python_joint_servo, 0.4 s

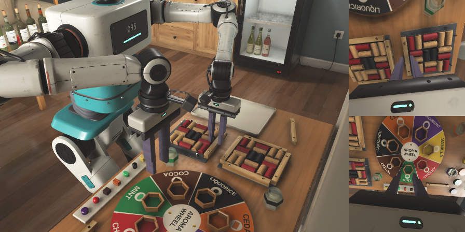R joints 120 64 -116 116 -78 86 -122, 400 -300 167, 0 0 -100, -17 -99 0, 40. L joints 93 12 -109 88 -86 72 -20, 448 16 39, 0 0 -100, -100 8 0, 23. Torso joints 292. Base. Camera 688 -773 668, -38 75 -55, 89 45 -1
right.servo_j([2.087, 1.112, -2.020, 2.020, -1.365, 1.498, -2.122])
right.gripper.move(0.040)
left.servo_j([1.629, 0.210, -1.896, 1.544, -1.498, 1.261, -0.341])
left.gripper.move(0.023)
torso.move(0.292)
base.move(0.000, 0.000, 0.000)

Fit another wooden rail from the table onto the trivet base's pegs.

left.servo_j([1.665, 0.222, -1.870, 1.558, -1.468, 1.296, -0.346])
left.gripper.move(0.033)
